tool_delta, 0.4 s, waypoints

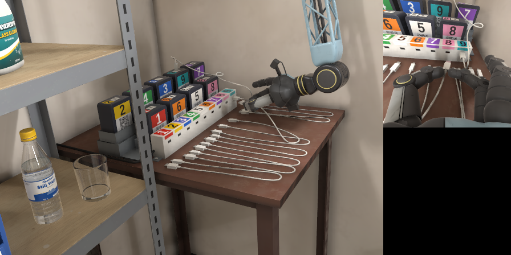R 148 431 1248, -78 37 51, 53 -4 84, 7, tips 0 -18 161, 30 95 176, 0 12 161, -30 94 177. Base. Camera 484, -3 37 93, 100 9 0

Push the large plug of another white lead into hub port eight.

R494500500500503501493t500514491i500497501m500483490r500497501 B500500500
